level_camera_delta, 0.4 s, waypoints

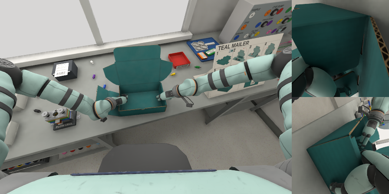R 99 571 345, -9 93 36, -99 -4 -14, 11, tips 13 30 104, 18 55 105, 4 52 105. L -143 565 356, -19 61 76, -98 -5 -21, 6, tips 11 -28 103, 17 -46 105, 4 -46 104. Base. Head -1 55. Camera 597, 0 85 53, 100 0 0

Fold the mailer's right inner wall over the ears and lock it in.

R500500500500500500495t501503500i500499500m500497499 L500501500501500500494t503485495i500512495m499505498 B500500500
